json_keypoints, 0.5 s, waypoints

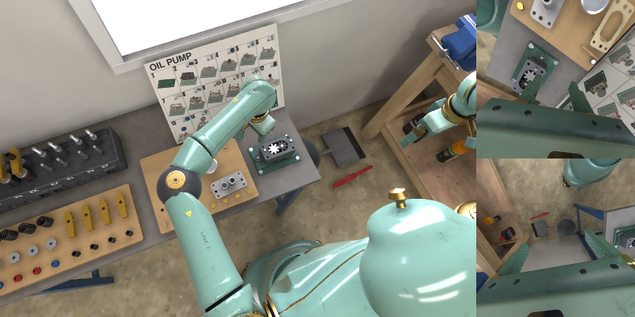R 310 -381 235, 0 0 -100, 0 100 0, 110. L 533 22 143, 0 0 -100, 93 36 0, 55. Base. Camera 189 211 953, 33 -13 -94, -38 -93 0
{"right": {"points": [310.0, -381.5, 355.5, 309.9, -446.3, 235.4, 309.9, -316.3, 235.6]}, "left": {"points": [532.7, 22.0, 263.1, 567.9, 34.9, 143.2, 497.9, 8.2, 143.1]}, "base": [0.0, 0.0, 0.000]}

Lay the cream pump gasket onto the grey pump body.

{"right": {"points": [309.9, -381.1, 355.6, 309.9, -446.1, 235.6, 309.9, -316.1, 235.6]}, "left": {"points": [580.8, 150.1, 223.2, 621.2, 158.3, 103.1, 540.2, 141.0, 103.3]}, "base": [0.1, 0.1, 0.000]}
